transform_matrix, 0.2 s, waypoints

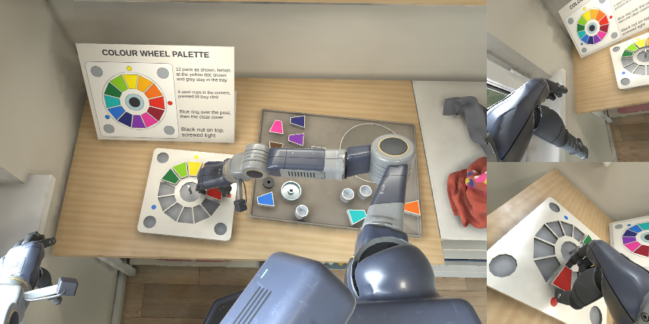R 462 -5 792, 0 0 -100, 42 91 0, 27, tips 15 17 124, 15 74 125, 6 45 63, -10 42 56, -22 42 51. L 316 354 1052, 0 0 -100, -100 0 0, 96, tips 15 12 123, 21 -106 124, 4 -106 125, -13 -107 122, -28 -104 102. Base. Camera 70 39 1847, 39 -13 -91, -33 -95 0
right matrix: -0.907 0.421 0.004 0.462 0.421 0.907 0.001 -0.005 -0.003 0.003 -1.000 0.792; gripper: 0.027; thumb: 0.015 0.017 0.124; index: 0.015 0.074 0.125; middle: 0.006 0.045 0.063; ring: -0.010 0.042 0.056; little: -0.022 0.042 0.051
left matrix: 0.000 -1.000 -0.002 0.316 -1.000 0.000 -0.002 0.354 0.002 0.002 -1.000 1.052; gripper: 0.096; thumb: 0.015 0.012 0.123; index: 0.021 -0.106 0.124; middle: 0.004 -0.106 0.125; ring: -0.013 -0.107 0.122; little: -0.028 -0.104 0.102
base: 0.000 0.000 0.000

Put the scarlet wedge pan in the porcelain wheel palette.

right matrix: -0.908 0.420 0.001 0.462 0.420 0.908 -0.002 -0.005 -0.002 -0.001 -1.000 0.793; gripper: 0.030; thumb: 0.015 0.015 0.124; index: 0.015 0.078 0.125; middle: 0.006 0.044 0.064; little: -0.021 0.041 0.052
left matrix: 0.000 -1.000 -0.001 0.316 -1.000 0.000 -0.002 0.354 0.002 0.001 -1.000 1.052
